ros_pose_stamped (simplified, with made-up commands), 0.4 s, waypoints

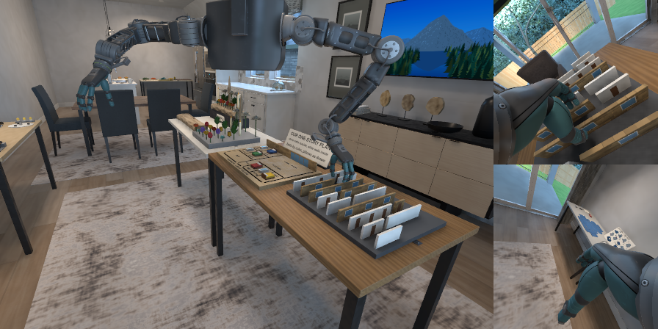R 391 -471 1207, 0 0 -100, 100 -1 0, 96, tips 15 -12 123, 21 106 124, 4 106 125, -13 107 122. L 143 460 925, 4 4 -100, -74 -67 -6, 54, tips 15 -12 124, 24 -82 125, 6 -82 125, -10 -40 66. Base. Camera 1198 328 1366, -90 -24 -37, -26 97 2
right_pose: {position: {x: 0.3908, y: -0.4710, z: 1.2065}, orientation: {x: -0.710, y: -0.705, z: -0.001, w: 0.000}}
right_gripper: {position: 0.0960}
right_thumb: {thumb_x: 0.0150, thumb_y: -0.0120, thumb_z: 0.1231}
right_index: {index_x: 0.0211, index_y: 0.1057, index_z: 0.1242}
right_middle: {middle_x: 0.0040, middle_y: 0.1063, middle_z: 0.1253}
right_ring: {ring_x: -0.0125, ring_y: 0.1067, ring_z: 0.1216}
left_pose: {position: {x: 0.1428, y: 0.4602, z: 0.9250}, orientation: {x: -0.914, y: 0.405, z: -0.012, w: 0.026}}
left_gripper: {position: 0.0544}
left_thumb: {thumb_x: 0.0150, thumb_y: -0.0122, thumb_z: 0.1243}
left_index: {index_x: 0.0241, index_y: -0.0815, index_z: 0.1251}
left_middle: {middle_x: 0.0062, middle_y: -0.0817, middle_z: 0.1250}
left_ring: {ring_x: -0.0098, ring_y: -0.0400, ring_z: 0.0664}
base: {forward: 0.0000, left: 0.0000, turn_left: 0.000}

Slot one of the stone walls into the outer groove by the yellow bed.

right_pose: {position: {x: 0.3908, y: -0.4715, z: 1.2068}, orientation: {x: -0.707, y: -0.707, z: 0.000, w: 0.000}}
left_pose: {position: {x: 0.1415, y: 0.4620, z: 0.9160}, orientation: {x: -0.914, y: 0.405, z: -0.011, w: 0.026}}
left_gripper: {position: 0.0547}
left_thumb: {thumb_x: 0.0151, thumb_y: -0.0123, thumb_z: 0.1243}
left_index: {index_x: 0.0241, index_y: -0.0817, index_z: 0.1252}
left_middle: {middle_x: 0.0063, middle_y: -0.0819, middle_z: 0.1250}
left_ring: {ring_x: -0.0098, ring_y: -0.0399, ring_z: 0.0658}
base: {forward: 0.0002, left: -0.0002, turn_left: 0.000}
